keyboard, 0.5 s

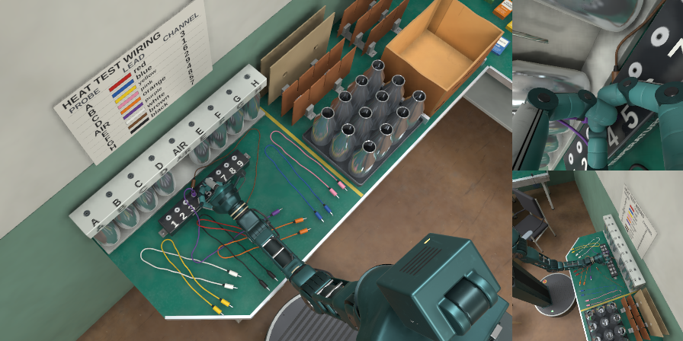R -157 1436 557, -66 44 60, 27 89 -36, 3, tips 0 9 126, 8 5 138, -9 5 138. Base. Camera 1505, 1 92 39, 100 -1 0

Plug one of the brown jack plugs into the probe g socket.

> d26 r6 s19 k13 e3 l2 z23 thumb 0 -10 0 index 6 3 0 middle -6 4 0
